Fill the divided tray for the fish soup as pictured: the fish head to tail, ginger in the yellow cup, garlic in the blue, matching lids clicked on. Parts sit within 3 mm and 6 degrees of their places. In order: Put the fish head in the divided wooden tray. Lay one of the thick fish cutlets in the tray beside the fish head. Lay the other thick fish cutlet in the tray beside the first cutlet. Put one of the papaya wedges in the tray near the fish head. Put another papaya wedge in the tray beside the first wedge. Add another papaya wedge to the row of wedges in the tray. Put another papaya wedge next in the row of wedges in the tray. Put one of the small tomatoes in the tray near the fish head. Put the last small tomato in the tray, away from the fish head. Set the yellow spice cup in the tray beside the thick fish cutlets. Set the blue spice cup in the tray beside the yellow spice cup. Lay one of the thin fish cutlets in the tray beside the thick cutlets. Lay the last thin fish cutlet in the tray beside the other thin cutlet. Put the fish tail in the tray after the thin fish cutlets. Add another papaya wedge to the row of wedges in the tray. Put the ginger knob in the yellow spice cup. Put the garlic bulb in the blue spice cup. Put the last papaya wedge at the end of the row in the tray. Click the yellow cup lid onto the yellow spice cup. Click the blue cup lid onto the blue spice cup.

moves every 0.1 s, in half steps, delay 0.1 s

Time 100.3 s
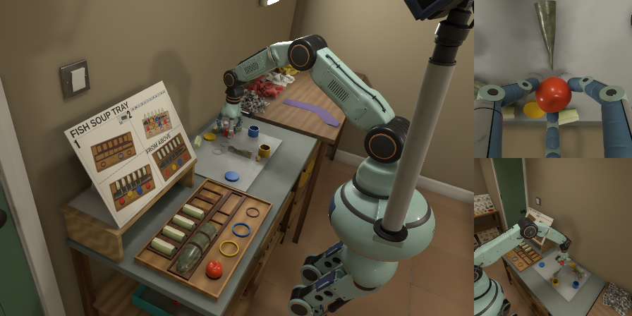C534 R513696581499600501418500442044t500470646i526516646m474514646e566587534

R532498378
R532498378
R530498379498498499500
R530500379
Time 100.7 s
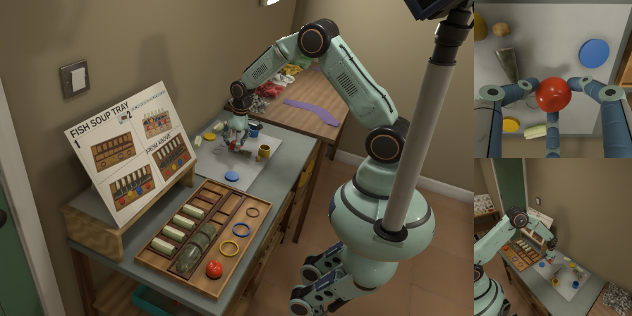C534 R520696555499600501419500442044t500470646i526515646m475514646e569572521

R530500379
R530500379
R531498382500498500500
R532498380
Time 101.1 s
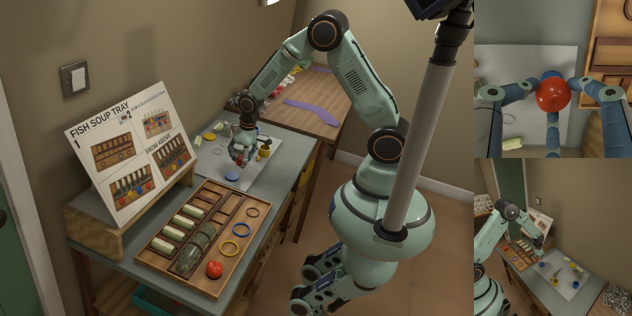C534 R526696528499600501419500441044t500470646i526515646m475514646e571563509

R530500379
R529506381
R528516383
R526528391498498499500
